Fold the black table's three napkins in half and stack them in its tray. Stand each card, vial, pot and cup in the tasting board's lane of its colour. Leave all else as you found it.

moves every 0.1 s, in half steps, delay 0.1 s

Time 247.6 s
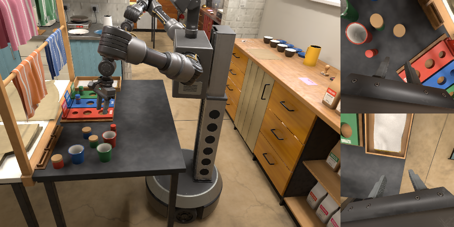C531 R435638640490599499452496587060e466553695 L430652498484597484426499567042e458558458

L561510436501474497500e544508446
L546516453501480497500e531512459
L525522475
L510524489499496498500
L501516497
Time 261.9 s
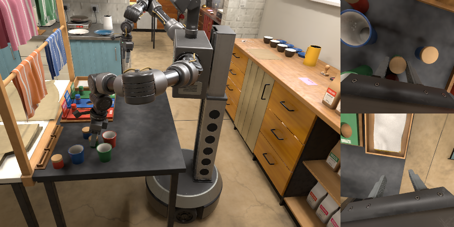C531 R435638640490599499452496587060e466554695 L425671466476597497487500599041e481583428

L500500500500500500496
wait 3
L500486500
L500468500
L501446502
L500432504
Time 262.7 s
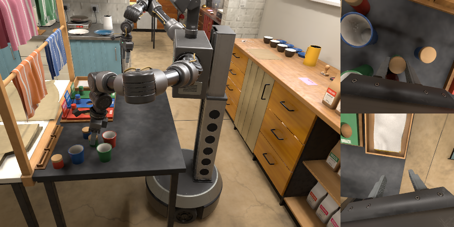C531 R434638640490599499452496587060e466554695 L425669466476597497487500599040e481582428

L495438522
L487454543
L481476568e448464544
L476490586e435466555
L475498593e430472562
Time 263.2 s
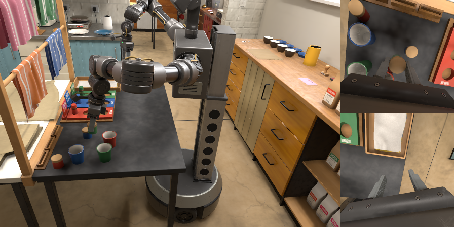C531 R435638640490599499452496587060e466553694 L423656474476597497487500599040e477574432

L475500593e432480566
L476500590e436482568
L476498590e438484574
L475498593e442486576
L475500593e445490579
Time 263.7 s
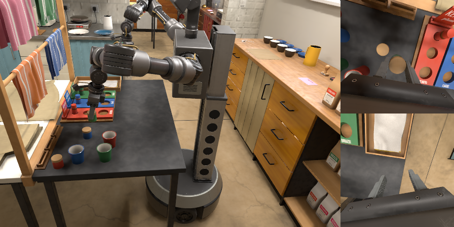C531 R435638640490599499452496587060e466553694 L416656497476597497487500599040e460568450

L474500591e449492581
L474498591e455492582
L476498590e459496582
L476500590e463498584
L474500591
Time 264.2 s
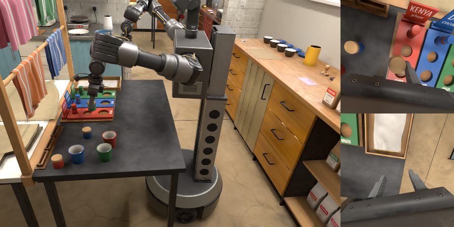C531 R435638640490599499452496587060e466554694 L409656521476597497487500599040e447566471

L475500593
L475498593
L475498593
L474498591
L476500590
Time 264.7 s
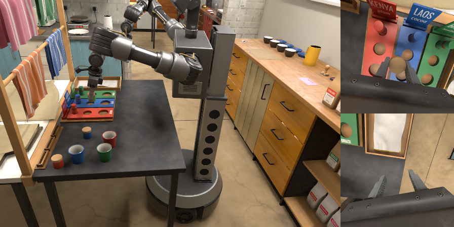C531 R435638640490599499452496587060e466553694 L403656545477597497487500599040e439567494

L476500590
L476500590e500502594
L476500590e504506597
L477502588
L483516563
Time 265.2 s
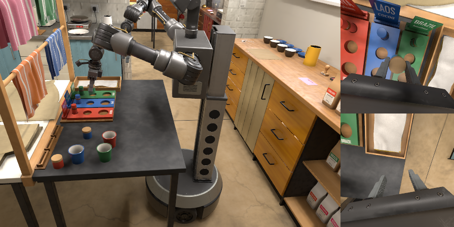C531 R435638640490599499452496587060e466553694 L397656568477597497487500599040e438569518

L488532538
L495536515
L498528504
L500514500
hold
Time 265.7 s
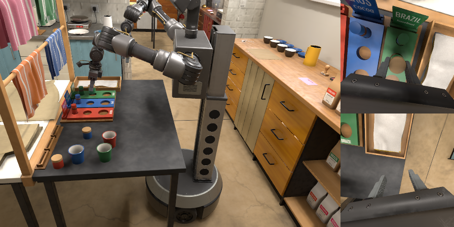C531 R434638640490599499452496587060e466553695 L394662577476597497487500599040e438575529

hold
hold
hold
L502502499
L500504500
L500506500
